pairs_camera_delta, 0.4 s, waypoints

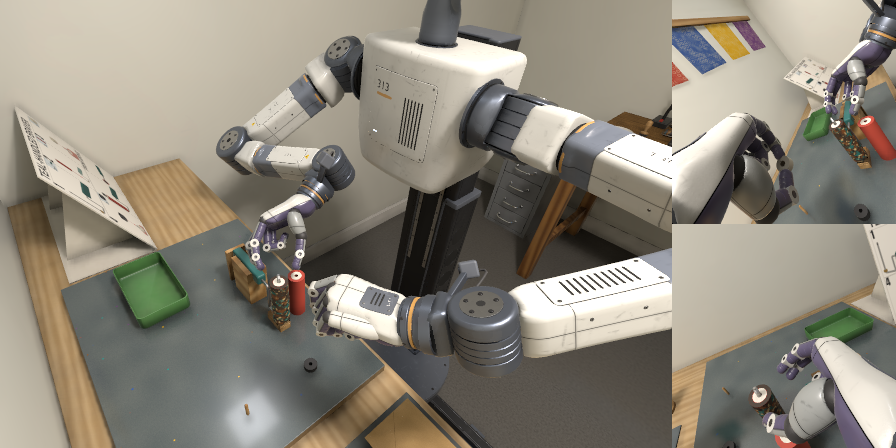R -107 72 694, 1 97 -24, -100 -1 -5, 50, tips 15 14 125, 24 80 125, 6 80 125, -10 40 66, -22 39 59. L -13 138 535, -50 52 69, 76 65 5, 5, tips 18 -33 106, 18 -61 107, 6 -45 63, -10 -42 56, -22 -42 51. Base. Camera 647, 4 -79 -62

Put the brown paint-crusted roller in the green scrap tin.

R: position x=+1 y=+9 z=-2 grip=+2 thumb thumb_x=+0 thumb_y=-2 thumb_z=+0 index index_x=+0 index_y=+1 index_z=+0 middle middle_x=+0 middle_y=+1 middle_z=+0 ring ring_x=+0 ring_y=+0 ring_z=+1 little little_x=+0 little_y=+0 little_z=+1 | L: grip=-5 thumb thumb_x=+0 thumb_y=-5 thumb_z=-2 index index_x=+1 index_y=+6 index_z=-3 middle middle_x=+0 middle_y=+0 middle_z=+0 ring ring_x=+0 ring_y=+0 ring_z=+0 little little_x=+0 little_y=+0 little_z=+0 | base forward=+0 left=+0 turn_left=+0.0
